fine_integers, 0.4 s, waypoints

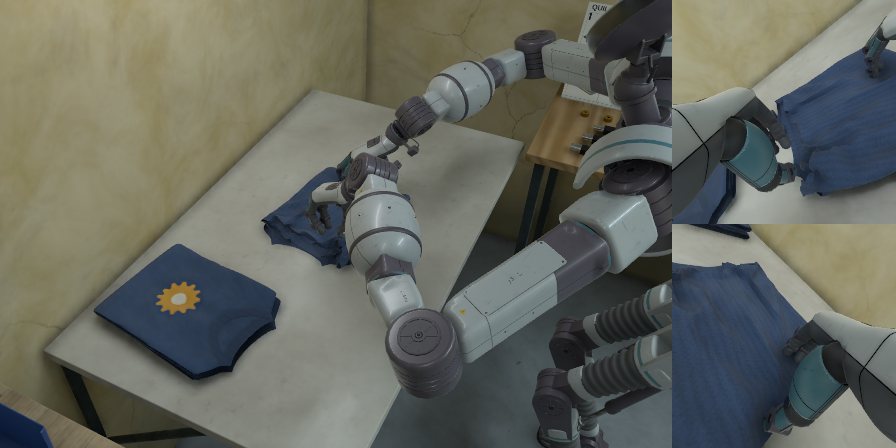R 728 -84 825, 2 1 -100, 94 34 3, 93, tips 22 2 154, 30 115 155, 6 115 154. L 693 193 909, 1 -1 -100, -99 15 -1, 24, tips 22 -37 153, 30 -80 154, 5 -82 154. Base. Camera 153 1284 1989, 33 -68 -66, -90 -43 -1
72819,-8441,82511,17948,25646,358,9290,2160,157,15374,2985,11496,15459,557,11478,15390,69331,19350,90860,-20502,23782,-147,2355,2185,-3678,15285,2991,-7980,15425,541,-8166,15449,0,0,0

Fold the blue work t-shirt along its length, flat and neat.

72698,-8537,81925,18032,25726,146,9190,2185,126,15374,2987,11344,15512,562,11389,15443,68276,18331,88295,-20501,23778,-137,1495,2160,-4074,15249,2990,-7439,15390,541,-7640,15448,7,1,0
